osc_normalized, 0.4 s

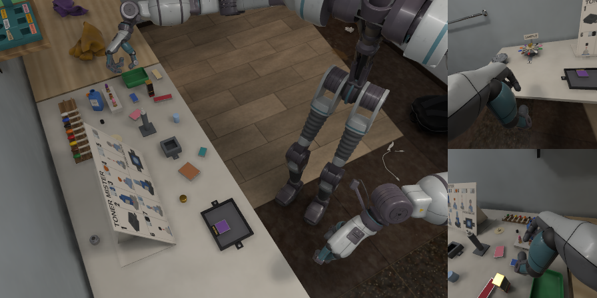R 470 -808 133, 22 57 -79, 94 -33 2, 17, tips 24 32 133, 26 84 135, 9 54 93. L 629 239 126, 4 -33 -94, -100 -4 -2, 26, tips 24 -26 133, 25 -90 135, 9 -54 93. Base. Camera 1131 240 1166, -47 -36 -81, -62 78 1

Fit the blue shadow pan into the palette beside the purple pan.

[-0.006, 0.061, -0.201, -0.177, 0.068, 0.000, 0.71, 0.000, 0.000, 0.000, -0.006, -0.001, -0.001, 0.000, 0.000, 0.000, 0.000, 0.000, 0.000, 0.000, 0.000, 0.000, 0.56, 0.000, 0.000, 0.000, 0.000, 0.000, 0.000, 0.000, 0.000, 0.000, 0.000, 0.000, 0.000]
